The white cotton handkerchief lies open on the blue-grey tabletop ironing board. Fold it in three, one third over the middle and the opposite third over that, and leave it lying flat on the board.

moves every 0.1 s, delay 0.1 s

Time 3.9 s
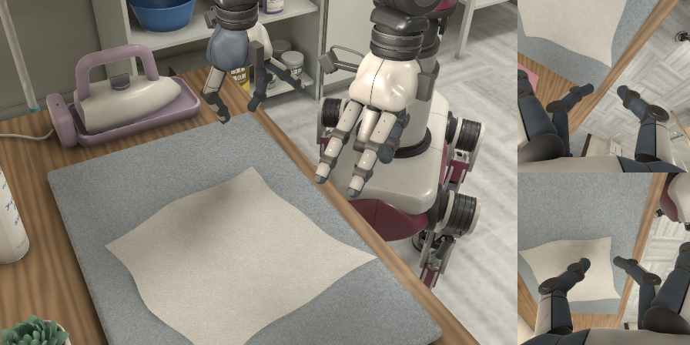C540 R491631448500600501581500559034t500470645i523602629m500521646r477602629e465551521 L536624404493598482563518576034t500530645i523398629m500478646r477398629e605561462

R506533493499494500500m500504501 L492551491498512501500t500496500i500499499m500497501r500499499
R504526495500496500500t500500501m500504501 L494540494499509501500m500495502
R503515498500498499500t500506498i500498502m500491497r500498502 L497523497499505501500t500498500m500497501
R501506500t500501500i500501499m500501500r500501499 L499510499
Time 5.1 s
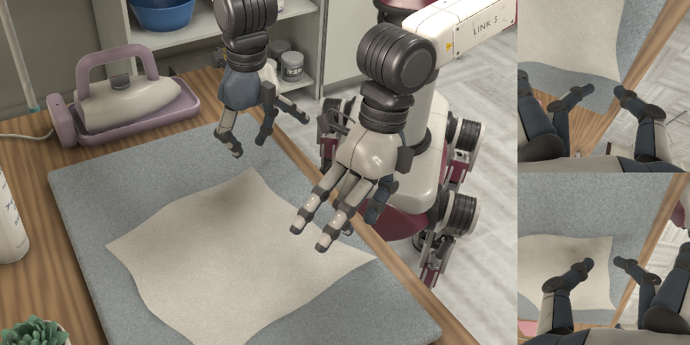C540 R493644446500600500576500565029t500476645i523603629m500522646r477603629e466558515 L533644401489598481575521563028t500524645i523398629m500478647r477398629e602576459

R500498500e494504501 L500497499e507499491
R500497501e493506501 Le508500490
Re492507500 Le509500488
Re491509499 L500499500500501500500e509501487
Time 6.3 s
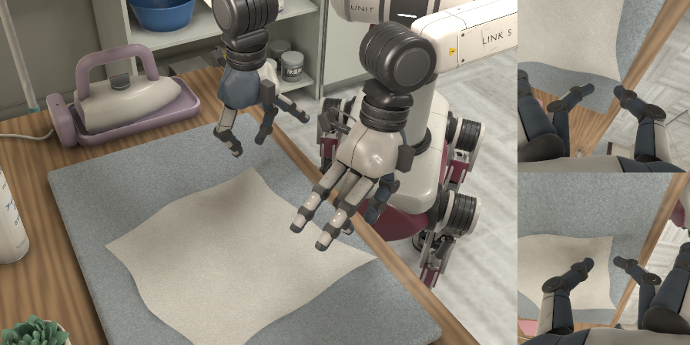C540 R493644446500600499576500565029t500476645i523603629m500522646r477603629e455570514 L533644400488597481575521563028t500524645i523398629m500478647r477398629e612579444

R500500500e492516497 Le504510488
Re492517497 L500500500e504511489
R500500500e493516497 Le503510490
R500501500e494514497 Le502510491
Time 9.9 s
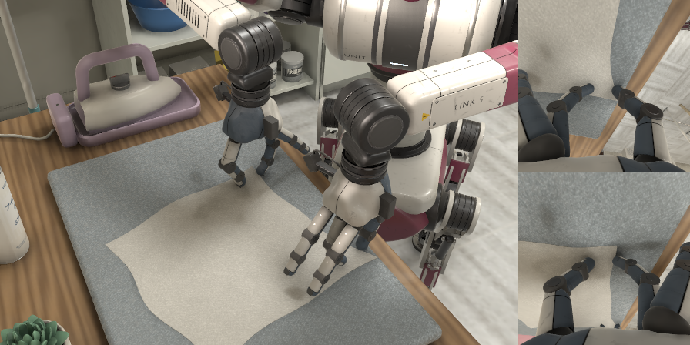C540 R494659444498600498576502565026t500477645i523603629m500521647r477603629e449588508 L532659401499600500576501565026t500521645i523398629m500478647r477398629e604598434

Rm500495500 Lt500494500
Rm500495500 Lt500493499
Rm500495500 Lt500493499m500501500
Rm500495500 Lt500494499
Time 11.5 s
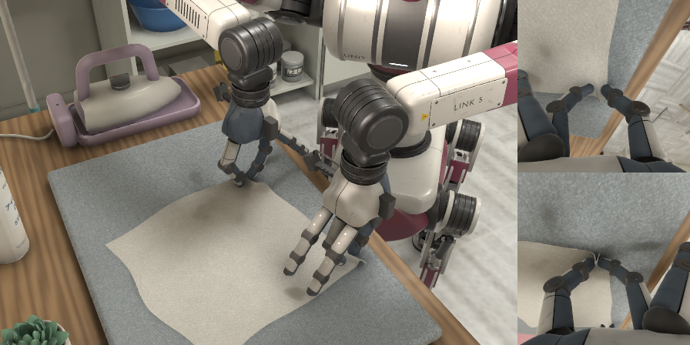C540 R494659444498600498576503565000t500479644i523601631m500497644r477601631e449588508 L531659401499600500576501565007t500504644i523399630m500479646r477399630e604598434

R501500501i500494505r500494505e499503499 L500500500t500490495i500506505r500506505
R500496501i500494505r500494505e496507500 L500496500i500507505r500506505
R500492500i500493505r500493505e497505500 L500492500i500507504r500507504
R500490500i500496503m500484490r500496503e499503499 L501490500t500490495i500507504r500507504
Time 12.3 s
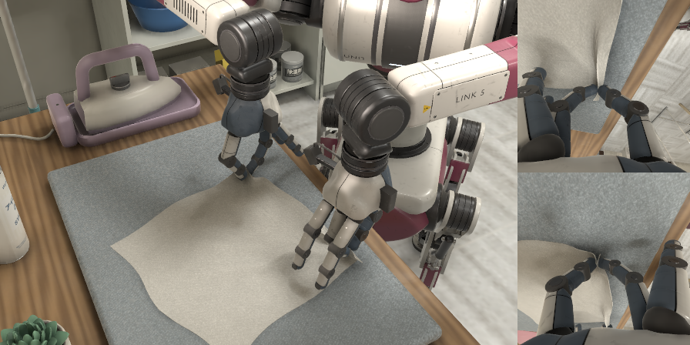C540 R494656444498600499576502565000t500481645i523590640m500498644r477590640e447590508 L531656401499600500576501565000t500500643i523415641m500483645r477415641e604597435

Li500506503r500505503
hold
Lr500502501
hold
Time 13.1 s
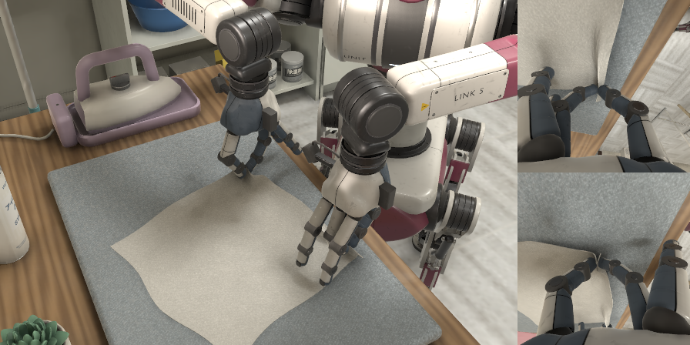C540 R493656447498600499574502567000t500481645i523589640m500498644r477589640e446591510 L531656404499600499574501567000t500500643i523422645m500483645r477423645e605595435

R490499528501492499500e481526520 L499499541501493500500
R490500528501492500500e483526520 L500500540501492500500
R489500528501493500500e486518523 L500500540501492500500
R489500529501493500500e489511525 L500499541500492500500
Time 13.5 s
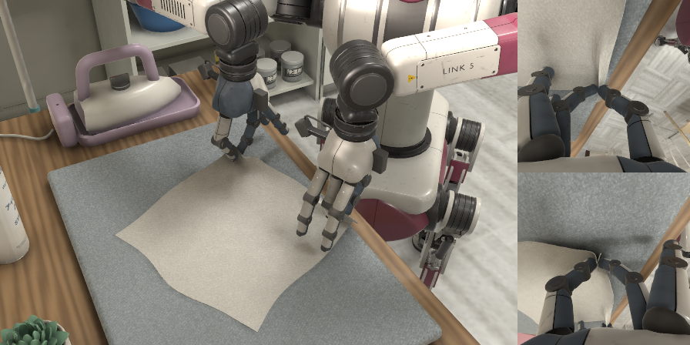C540 R489655458499600499566501575000t500481645i523589640m500498644r477589640e437602519 L531656421500600499566501575000t500500643i523423645m500483645r477423645e608589437

R491499528501492500500 L500499541501492500500e501492504
R491500528501492500500 L500501540501493500500e499500500
R490500528501493500500 L499501539501493500500e498501500
R490499529501493500500 L500499540501492500500e498503499
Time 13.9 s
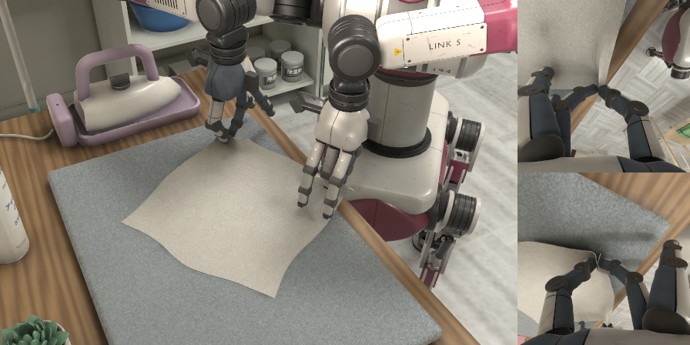C540 R484655470500600499558501582000t500481645i523589640m500498644r477589640e433607530 L531656438500600499558501582000t500500643i523423645m500483645r477423645e609585439

R491499529501492500500 L500498541501492500500e496504499
R490500527501492499500e494517526 L499501540501493500500e492507499
R490500525501493499500e495518525 L499500537500493500500e491502502
R492499522501495500500 L500499531500494499500e491500503
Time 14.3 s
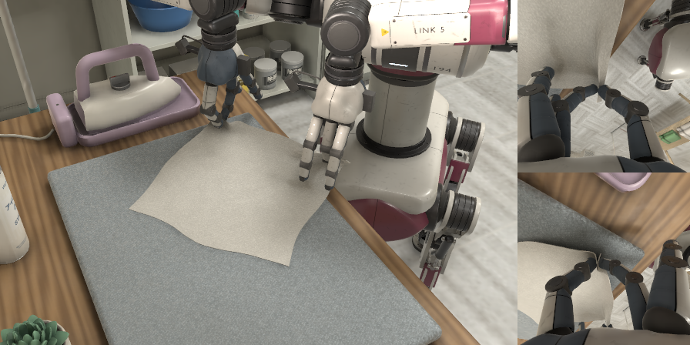C540 R480655482500600500548500588000t500481645i523589640m500498644r477589640e430611542 L530655455500600499548501588000t500500643i523423645m500483645r477423645e607586439

R495499515501496501500 L500499521501496500500e494502501
R498500507 L500501510e498505498
hold
L500500500
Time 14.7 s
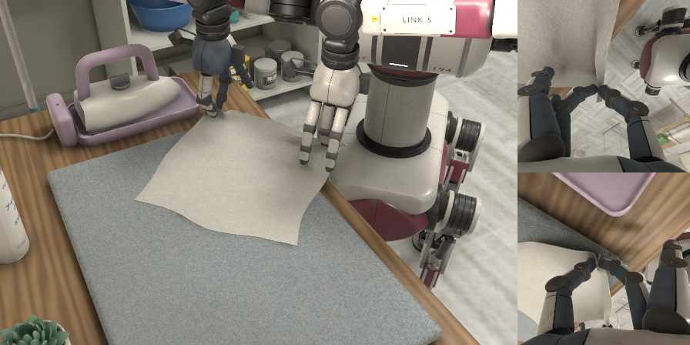C540 R478655489500600500543500590000t500481645i523589640m500498644r477589640e429615549 L530655464500600500543500590000t500500643i523423645m500483645r477423645e605587439

hold
hold
hold
hold
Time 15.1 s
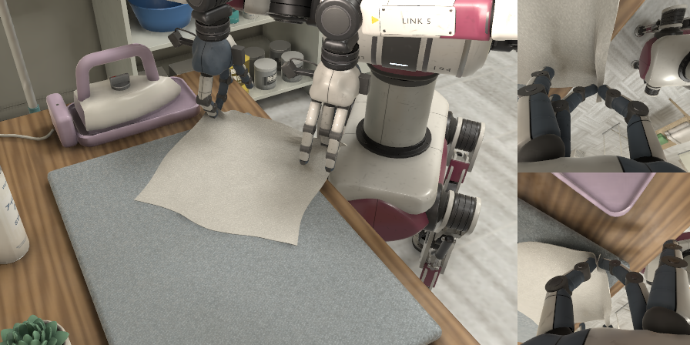C540 R478655489500600501543500590000t500481645i523589640m500498644r477589640e429614549 L530655464500600500543500590000t500500643i523423645m500483645r477423645e605587439

R498495496 L498494497
R495489491499500499500 L496489493
R492484485499499499500 L494483488500499500500
R489481481 L491481484
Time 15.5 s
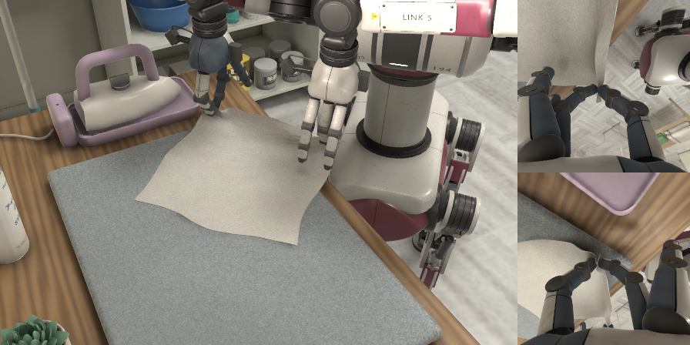C540 R476651486501600500543500590000t500481645i523589640m500498644r477589640e429614548 L529652462500600500543500590000t500500643i523423645m500483645r477423645e605586439

R486484476500499501500 L489484479500499500500e494500502
R485490473500498501500 L487489477500499500500e492503501
R484497471 L486496476500498500500e491506500
R484501471500499500500 L487501475e489507500
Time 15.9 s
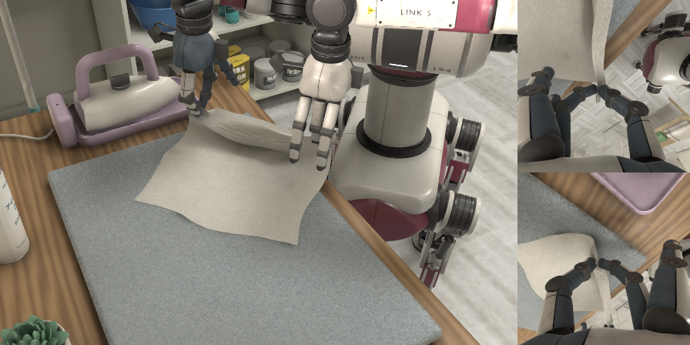C540 R471646476500600500541500591000t500481645i523589640m500498644r477589640e430611541 L524646454500600500541499591000t500500643i523423645m500483645r477423645e603586440

R485507472499499500500 L487507476499499500500e491509499
R486512474 L488512478499499500500e490512498
R487519476499499501500 L489519480499498500500
R489522479 L490522483
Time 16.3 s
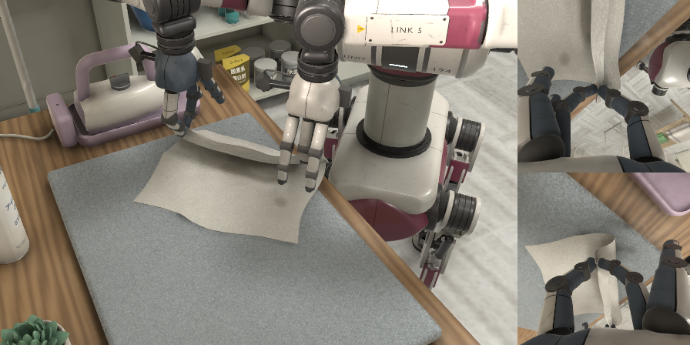C540 R465649464501600500540500592000t500481645i523589640m500498644r477589640e431610535 L519649444501600500539500592000t500500643i523423645m500483645r477423645e599590440

R493521487500499500500 L494520488
R496517493 L497517494
R499510497 L499510498
hold
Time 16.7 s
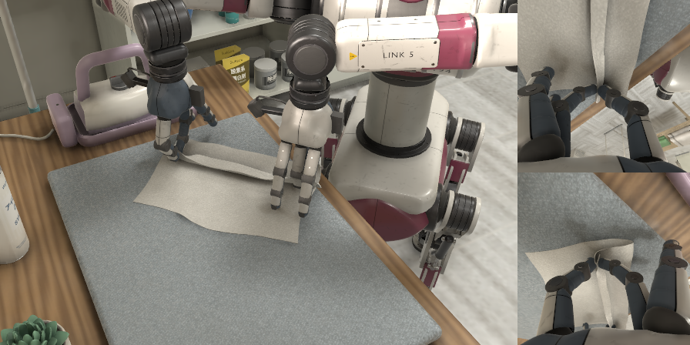C540 R462657459501600500538499592000t500481645i523589640m500498644r477589640e431612531 L517657439501600500538500592000t500500643i523423645m500483645r477423645e596595439

hold
hold
R499499499t500513495i500501499m500487492r500501499 L499499499501500500500t500493496i500497499m500517493r500497499
R499499498500500501500t500506498i500506496m500502498r500506496 L499499497t500505500i500488494m500508497r500488494
R498498494t500498500i500510492m500519502r500510492 L498498494t500519502i500483490m500498500r500482489
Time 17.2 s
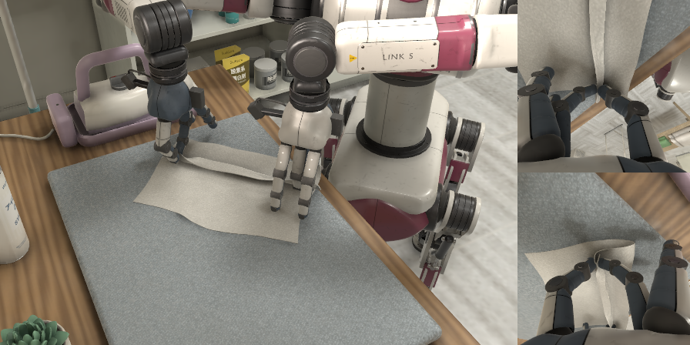C540 R462657459501600500538500592000t500481645i523589640m500498644r477589640e431612531 L517657439500600500538500592000t500500643i523422645m500483645r477422645e596595439

R496498491t500494501i500511491m500524503r500511491 L496498490t500523502i500482488m500494501r500481487
R494496487t500493501m500522503 L494496487t500520502i500487491m500491502r500486490
R493494484i500506495m500511501r500506495 L493494484t500511501i500491493m500495502r500492494
R494488484t500498500 L493488484r500496497e494502503
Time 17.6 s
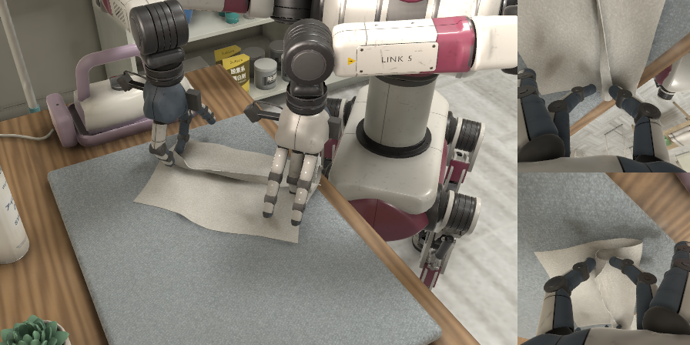C540 R460656455500600500538500592024t500478645i523599632m500519647r477599632e432611528 L515656436501600500538499592022t500520645i523402633m500480646r477401632e594596439

R494483485 L493483485e493499505
R492480481499500500500 L492481481499500501500e491498506
R491481477 L491482474498500502500e490500506
R490487473 L489487469497500503500
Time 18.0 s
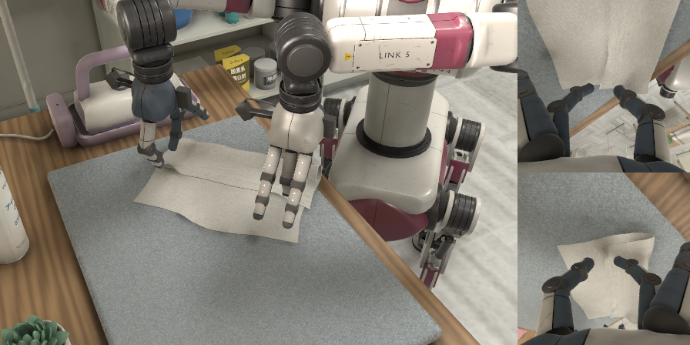C540 R458650448500600500538500592029t500476645i523603629m500523647r477603629e434608522 L512650428500600500538500592029t500524645i523398630m500478647r477397629e591595441

R491492472 L489492468497500504500
R492495477 L490495474497500503500
R494497483 L494497480497500502500
R496499491 L496499490
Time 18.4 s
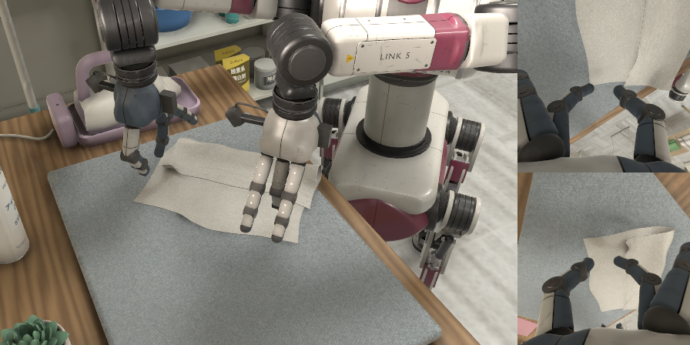C540 R454646437500600500538500592029t500476645i523603629m500523647r477603629e438606513 L508646416495600497538504592029t500524645i523398630m500478647r477397629e585597443

hold
L499500500
hold
L500500500
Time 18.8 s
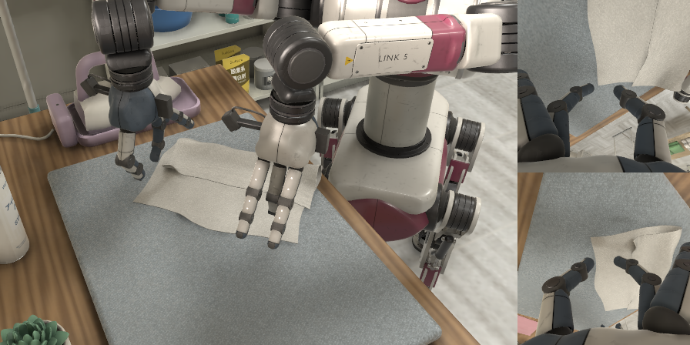C540 R453645435500600500538500592029t500476645i523603629m500523647r477603629e439605511 L507646413495600495538506592029t500524645i523398630m500478647r477397629e584598444

R501505499500499500500 L501505500501499500500
R501515497500498500500 L501514500502498499500
R500523496500498500500 L502522500503497497500
R499525496501498500500 L501525499503497497500
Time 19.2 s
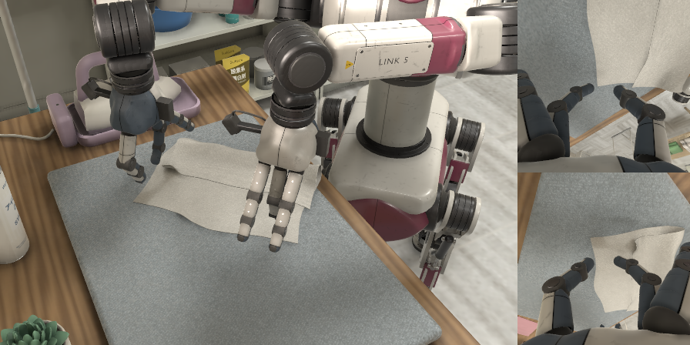C540 R453648435500600500537500593029t500476645i523603629m500523647r477603629e439606511 L507648413495600496537505593029t500524645i523398630m500478647r477397629e584599444

R500522498 L501521499503498497500
R500516499 L501516500503500498500
R499512500 L500513500502500498500
R500510500 L500511500
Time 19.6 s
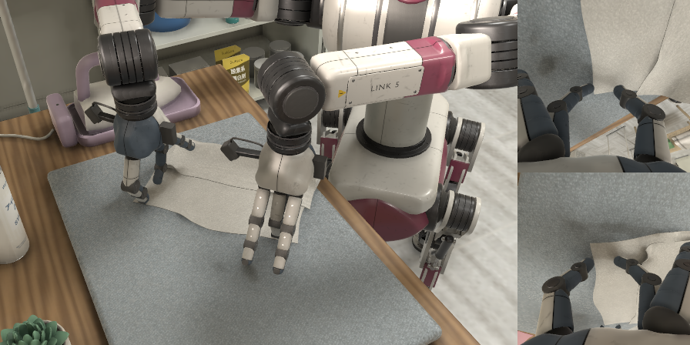C540 R453657434500600501535500594029t500476645i523603629m500523647r477603629e438610511 L508657413499600501535499594029t500524645i523398630m500478647r477397629e581604444

R501508500 L500507500e500507498
Re499506500 L500504500m500499500
Rm500500501
hold
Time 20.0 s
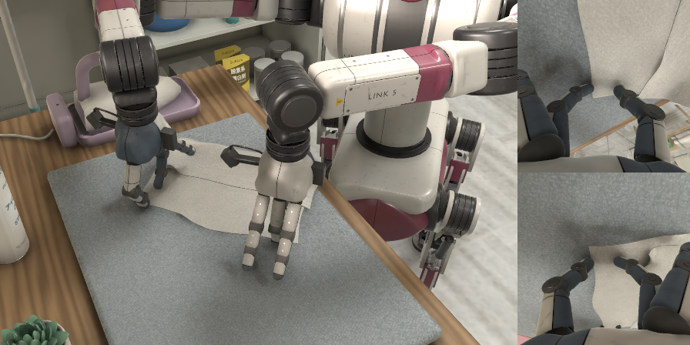C540 R453659434500600500535500594029t500476645i523603629m500522646r477603629e438611511 L508659413500600501535499594029t500524645i523398630m500477647r477397629e580606443

hold
Rt500505500m500496501 Lt500495500m500505500
hold
Rt500505500m500499500 Lt500495500
Rt500505500m500501500 Lt500499500m500505500
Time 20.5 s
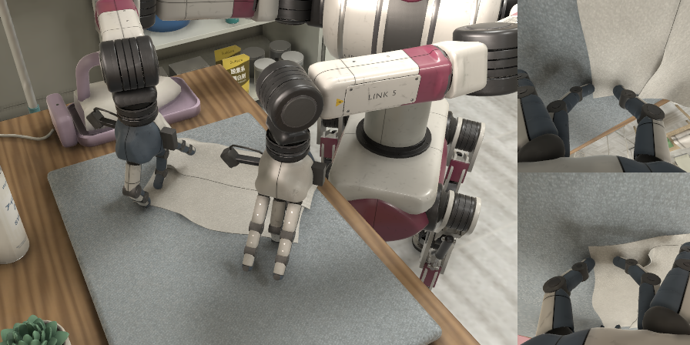C540 R453659434500600501535499594025t500478645i523603629m500521646r477603629e438612511 L508659413500600502535498594026t500523645i523398630m500479646r477397629e580606443

Rt500505500 Lm500505500
Rt500505500
Rt500505500m500501501 Lm500505500
Rt500505500 Lm500505500
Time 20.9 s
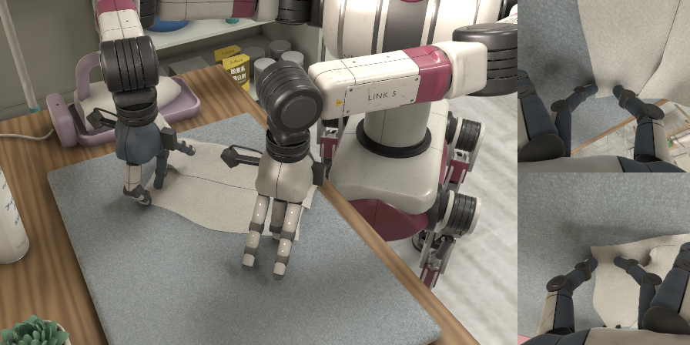C540 R453659434500600500535500594023t500482645i523603629m500523646r477603629e438612511 L508659413500600502535498594021t500523645i523398630m500484646r477397629e580606443

Rt500505500 Lm500505500
Rt500505500 Lm500505500
Rt500505500 Lm500505500
Rt500506499 Lm500505500
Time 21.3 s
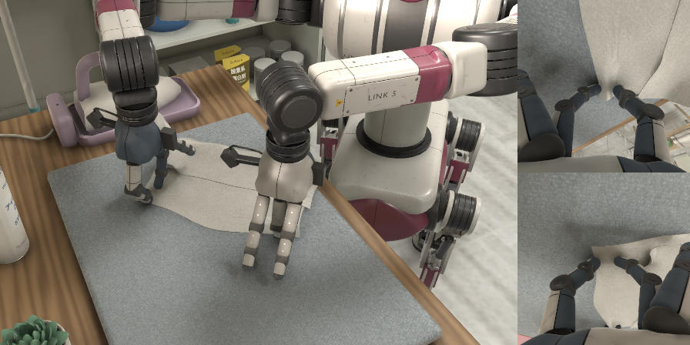C540 R453659434500600500535500594019t500486645i523603629m500523646r477603629e438612511 L508659413500600502535498594016t500523645i523398630m500489646r477397629e580606443

Lm500505500
Rt500505500 Lm500505500
Rt500505500 Lm500505500
Lm500505500
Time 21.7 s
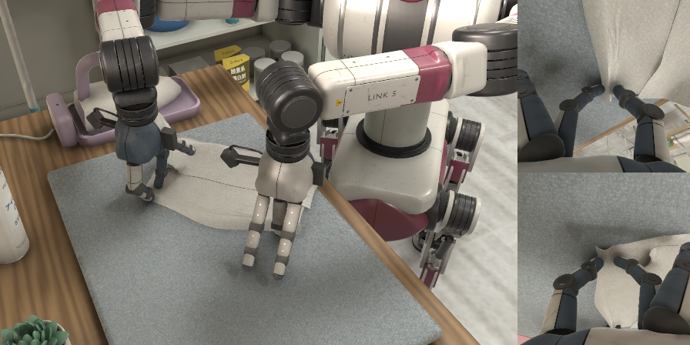C540 R453659434500600500535500594014t500491645i523603629m500523646r477603629e438612511 L508659413500600502535498594011t500523645i523398630m500495647r477397629e580606443

Rt500505500 Lt500493498m500507497r500501501
Rt500502500m500499500 Lt500487496i500503503m500514492r500504503
Rt500506497i500498502m500490497r500498502 Lt500482494i500507506m500519488r500507506
Rt500511494i500494505m500481494r500494505 Li500507506r500506505
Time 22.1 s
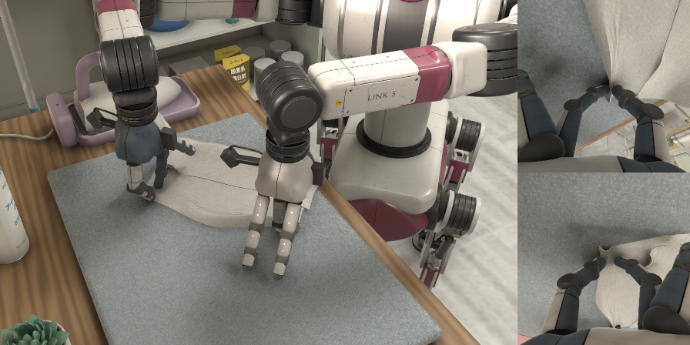C540 R453659434500600500535500594011t500495645i523603629m500523646r477603629e438611511 L508659414500600502535498594001t500520644i523398630m500502644r477399631e580606443

Rt500514492i500494505m500477491r500494505 Li500507506r500506505
Ri500494505m500480493r500494505 Li500507505r500506505
R499501500i500494505r500494505 L499501498r500506505
R499497499t500510495i500494505r500494505 L500497498i500505503
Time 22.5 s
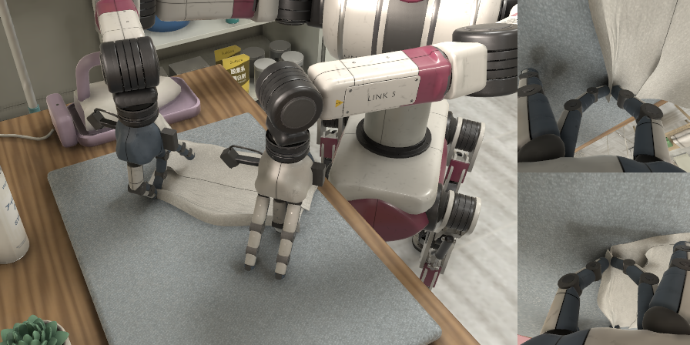C540 R453659434500600500535500594000t500499643i523597634m500517645r477597634e438612511 L508659413500600502535498594000t500519644i523407637m500502644r477406637e580606443

R499493499i500493505r500493505 L500493499i500505503
R500490500m500482493 L500489500499500501500i500505503
R500491500t500511495 L500491501i500505503
Ri500498501r500498501 L500497500499500500500i500504502r500499499
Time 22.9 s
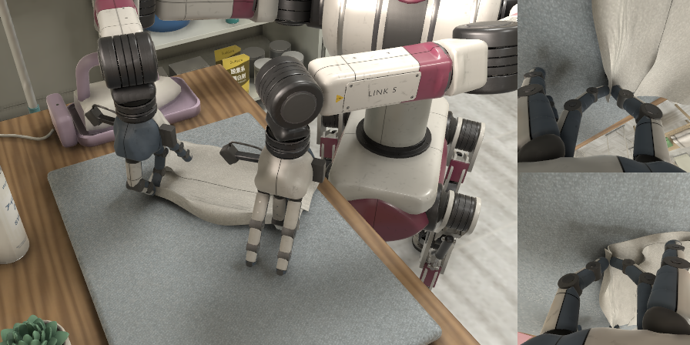C540 R453657434500600500535500594000t500499643i523590639m500516645r477590639e438610511 L508657413500600501535499594000t500519644i523413641m500502644r477412641e581605444

Rt500511494i500498501r500498501
Rt500511494i500497501m500481492r500497501 Li500502501
Ri500497502r500496502 Li500503501
Ri500496502r500496502
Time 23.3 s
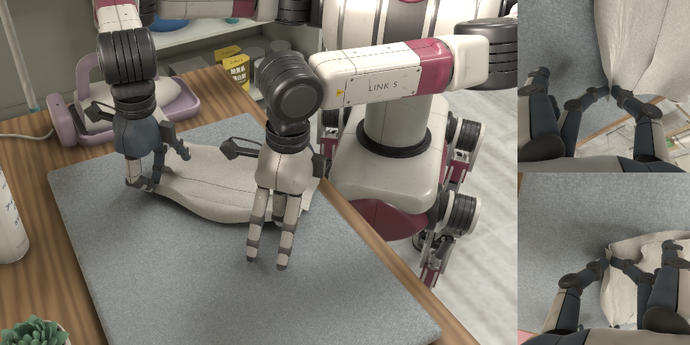C540 R453656433500600500535500594000t500499643i523587641m500517645r477587641e439610510 L508656413500600500535500594000t500519644i523417643m500502644r477415643e581604444

Ri500496502r500495503 L500501499i500503501
R496500491i500498501 L497500491497500503500i500503501
R492499479i500497501 L493499479493500507500
R489500470500499500500r500499500 L490499470490500510500
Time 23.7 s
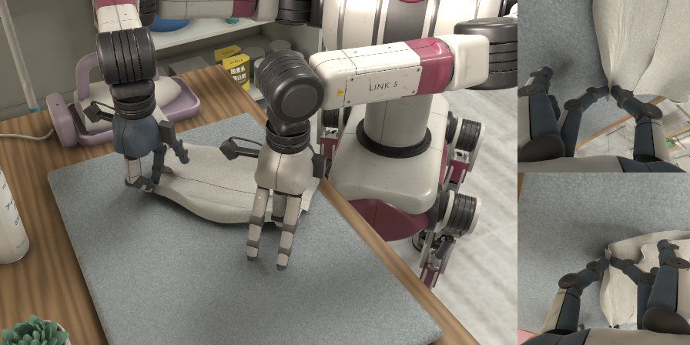C540 R453655432500600500535500594000t500499643i523582643m500517645r477581644e439610509 L507656412499600499535502594000t500519644i523421645m500502644r477416643e581604444

R488500469i500497501 L489499469489500510500
R489499474i500497501r500499500 L490499473490500509500
R492499480r500498501 L493499480493499507500
R495500488 L496500488496499504500
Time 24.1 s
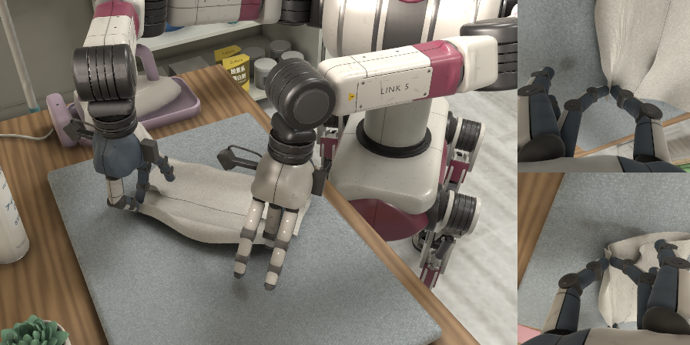C540 R448655420500600501535499594000t500499643i523579645m500517645r477580644e446609498 L503655400486598485533519592000t500519644i523422645m500502644r477416643e583603442

R498500495 L498500495498500502500
Rr500499500
hold
R500501500
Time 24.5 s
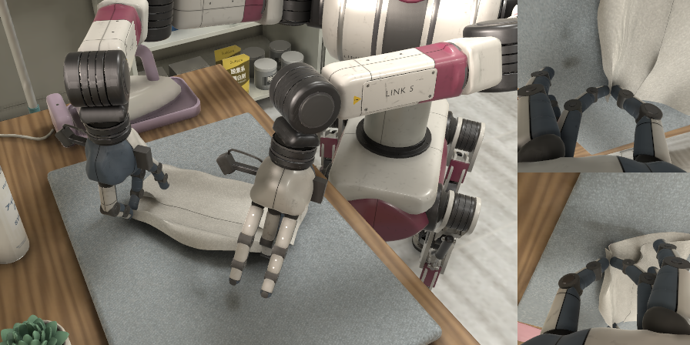C540 R447655417500600500534500594000t500499643i523578645m500517645r477578645e448609495 L502655396482596481532524592000t500519644i523422645m500502644r477416643e584603442

hold
hold
R501495504 L501496505502500499500
R503490509 L503491510503500498500
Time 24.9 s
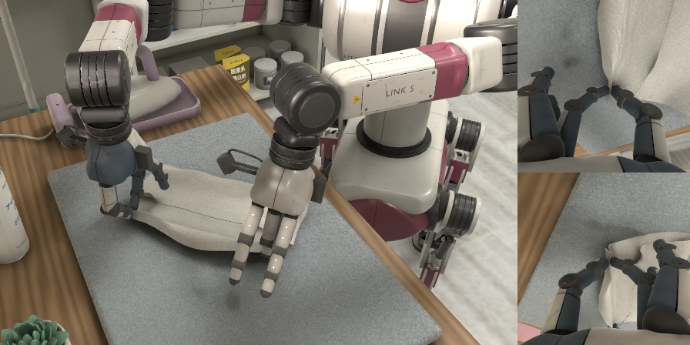C540 R447655417500600500535500594000t500499643i523578645m500517645r477577645e448609495 L502655396482596481532524592000t500519644i523422645m500502644r477416643e584603442

R506485517500501499500 L505486517504500496500e502494503
R509484523 L507485521504500495500e501493502
R510488528 L509489525506501494500
R511494530 L510494527508501493500
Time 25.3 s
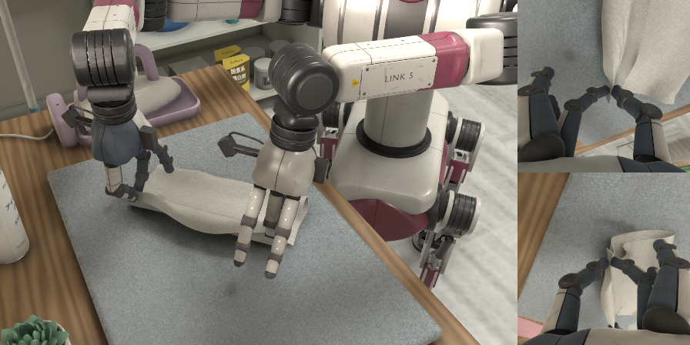C540 R449650424500600500536500593000t500499643i523578645m500517645r477578645e445607501 L504650403486598486533518593000t500519644i523422645m500502644r477416643e584601443

R511500531 L510500528508501493500
R510505530 L509506528508500493500
R510512528 L509512526506500494500
R509517524 L508516523504500495500
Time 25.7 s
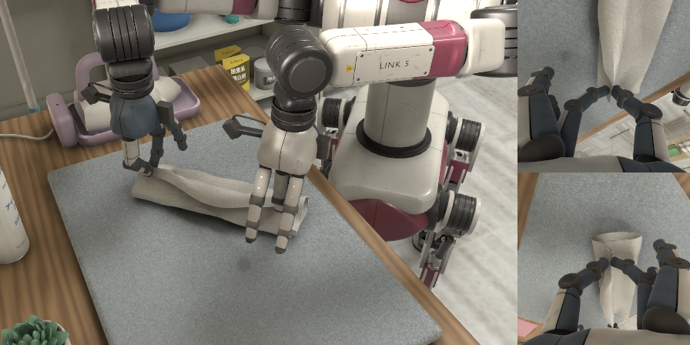C540 R454649436500600500535500594000t500499643i523578645m500517645r477578645e438607513 L508649415495600496535505594000t500519644i523422645m500502644r477416643e585599443

R506518517 L506517516e506507493
R504515510 L503515509e505507494
R502509504 L502509504
R500503501500500500500
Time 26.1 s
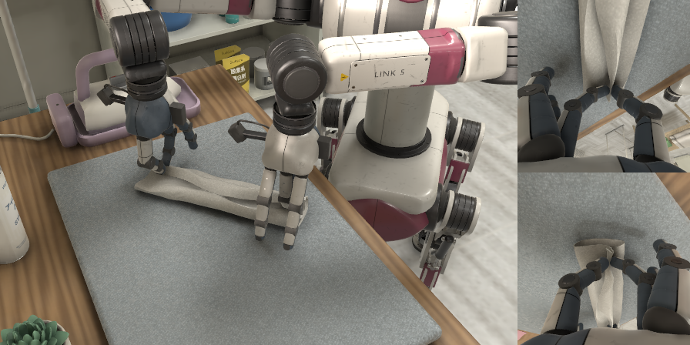C540 R456656444500600500535500594000t500499643i523578645m500517645r477578645e435610519 L510656422500600500535500594000t500519644i523422645m500502644r477416643e588600441

hold
hold
hold
R500500501t500508495i500502499m500483493r500503499 L500500501501500499500t500487496i500497499m500513492r500494496
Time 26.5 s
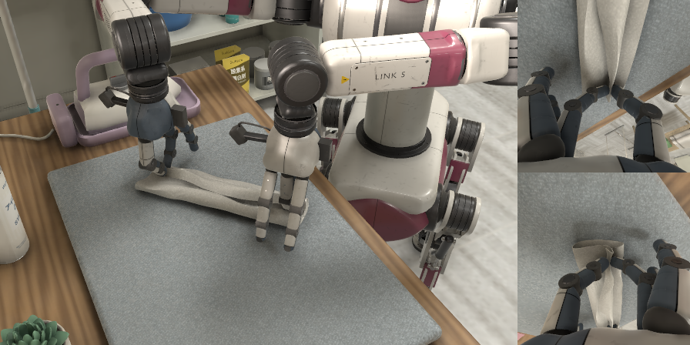C540 R456656444500600500535500593000t500499643i523578645m500517645r477578645e435610520 L510656422500600500535500594000t500519644i523422645m500502644r477416643e588600441

R501500503t500496499i500511494m500492497r500512494 L501500502t500494498i500489494m500499498r500493495
R503499507t500482502i500517490m500502501r500518490 L502500506t500502500i500484491m500482502r500488491
R504497511t500478502i500519488m500507502r500514492 L504498511t500506500i500482489m500477502r500488491
R505493513t500480502i500516489r500512491 L505493514t500507501i500485489m500479502
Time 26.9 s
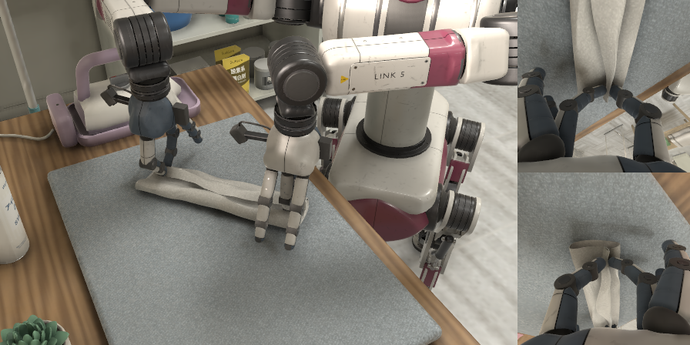C540 R457656446500600500536500593008t500490644i523590638m500516645r477592638e434611521 L511656424501600501535499594008t500518644i523410638m500493645r477411640e588600441

R504490511t500489501 L505489511m500489501
R501490501t500495500m500502500r500506495 L501489501
R497492490r500504496 L496492490i500496496
R494500483 L493500483i500496496r500495496
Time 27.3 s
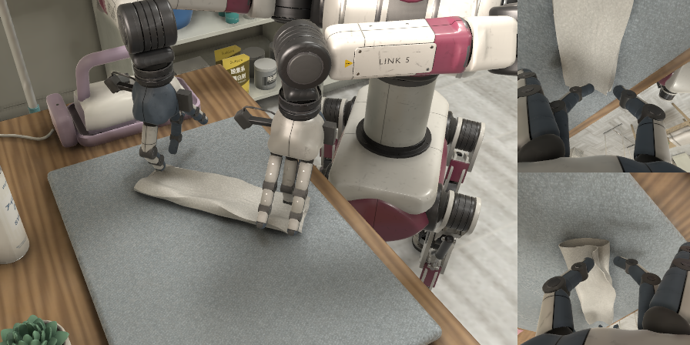C540 R458652449500600500535500593029t500476645i523603629m500522647r477601630e434610523 L512652427501600500535499594028t500524645i523402633m500478646r477407637e590597441

R493508482r500501499 L493509482
R495516487 L495516488
R497519494r500503498 L498519494i500494494r500496497e498513496
R499514499r500503497 L499513498r500496497
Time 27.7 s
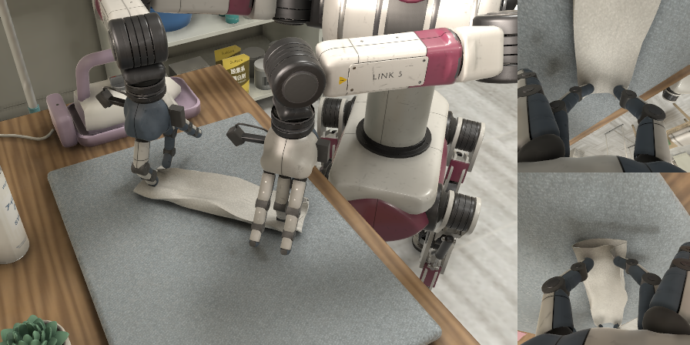C540 R456656443501600501535499593029t500476645i523603629m500523647r477601631e435610518 L510656421501600501535499594029t500524645i523402633m500477647r477405635e586600442

R500505500r500502498 Li500496496r500496497
R500493500r500501499 L500494500i500496496r500496496
R500484500 L500484500r500496496
R501471500 L500471501i500496496
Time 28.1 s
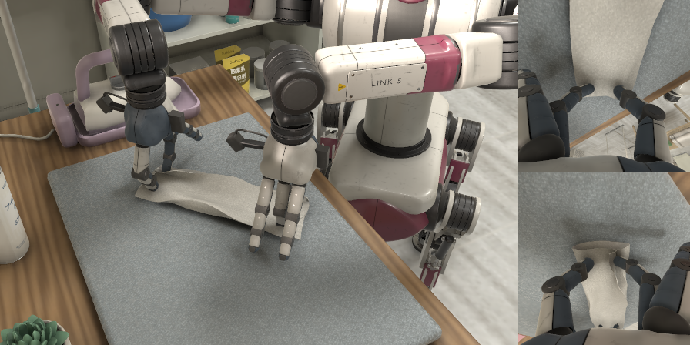C540 R456657442501600500535500593029t500476645i523603629m500523647r477602629e435611518 L510657420501600501535499594028t500524645i523402633m500478646r477402633e586602441

R502462502 L502463503
R504460506 L504460505
R507462510e503488500 L507462509e504483505
R511464514 L510464514i500496496
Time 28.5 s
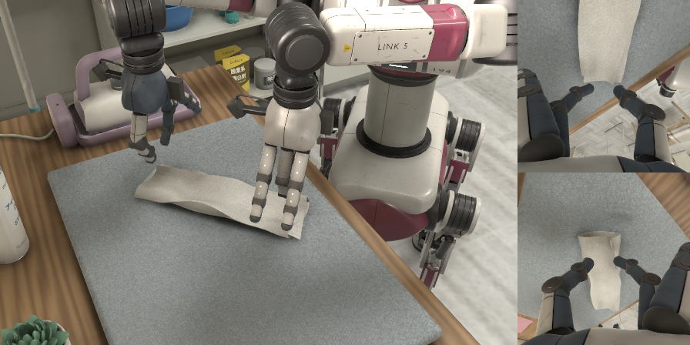C540 R457642444501600500535500594029t500476645i523603629m500523647r477602629e437605518 L511642422501600501535499594029t500524645i523402633m500477647r477402633e586595444

R513468517 L513467517
R512474516 L512473516
R508481512 L509481512
R504491506 L504491506i500496496
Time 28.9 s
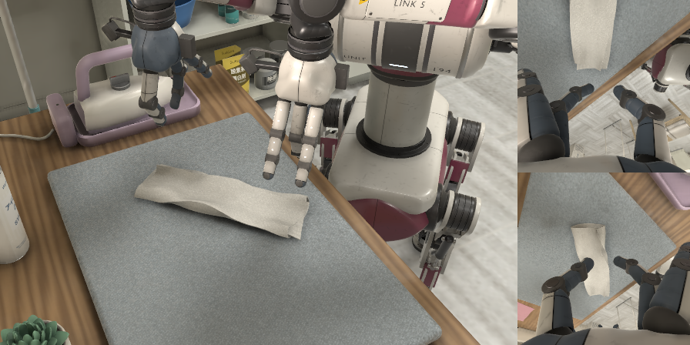C540 R462629450500600500536500593029t500476645i523603629m500523647r477602629e437601520 L515629429500600500535500594029t500524645i523402633m500477647r477402633e591587445

hold
hold
hold
Li500496496
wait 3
Li500496496
hold
